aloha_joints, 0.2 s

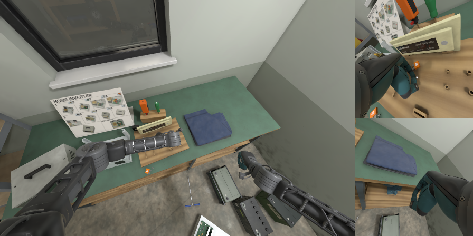R joints 45 76 -85 122 18 -48 76, 430 -304 117, 0 0 -100, 100 1 0, 0, tips 18 39 106, 19 51 107, 6 44 68, -10 41 60. L joints 47 25 -84 84 27 -101 136, 490 172 37, 0 -1 -100, -28 -96 1, 0, tips 18 -38 106, 19 -52 108, 6 -44 64, -10 -43 57. Torso joints 479. Base. Head 11 59. Camera 227 14 828, 51 10 -86, 20 -98 0
[0.824, 0.442, -1.463, 1.463, 0.471, -1.758, 2.382, 0.00, 0.018, -0.038, 0.106, 0.019, -0.052, 0.108, 0.006, -0.044, 0.064, -0.010, -0.043, 0.057, 0.787, 1.322, -1.477, 2.136, 0.318, -0.836, 1.321, 0.00, 0.018, 0.039, 0.106, 0.019, 0.051, 0.107, 0.006, 0.044, 0.068, -0.010, 0.041, 0.060, 0.479, 0.000, 0.000, 0.000, 0.199, 1.028]

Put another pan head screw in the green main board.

[0.824, 0.440, -1.463, 1.461, 0.472, -1.758, 2.382, 0.00, 0.018, -0.041, 0.105, 0.020, -0.048, 0.105, 0.006, -0.044, 0.064, -0.010, -0.043, 0.058, 0.787, 1.321, -1.477, 2.136, 0.318, -0.836, 1.321, 0.00, 0.018, 0.041, 0.105, 0.019, 0.050, 0.107, 0.006, 0.044, 0.068, -0.010, 0.042, 0.060, 0.479, 0.000, 0.000, 0.000, 0.200, 1.028]
